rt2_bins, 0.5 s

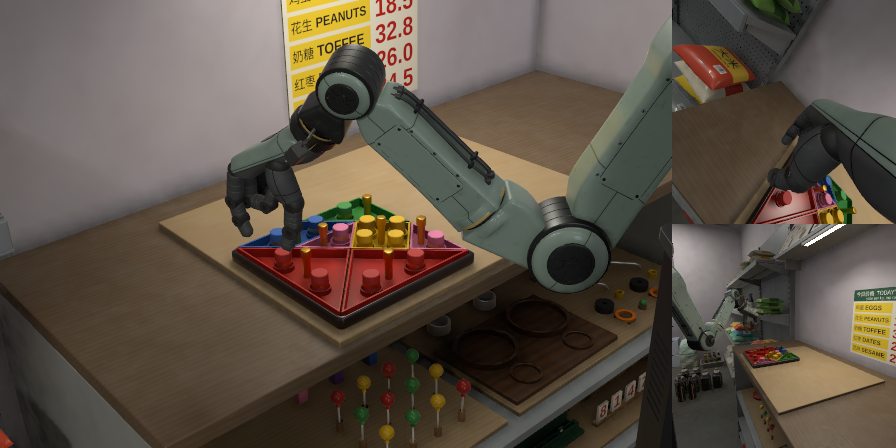R 168 567 162, 3 3 -100, 55 83 4, 30, tips 20 22 149, 20 90 151, 8 52 89, -14 49 79. Base. Camera -898 451 726, 89 2 -46, 0 -100 -4

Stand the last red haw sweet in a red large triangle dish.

0 91 161 130 128 128 128 187 128 128 128 128 128 128 128 128 128 128 128 128 128 128 128
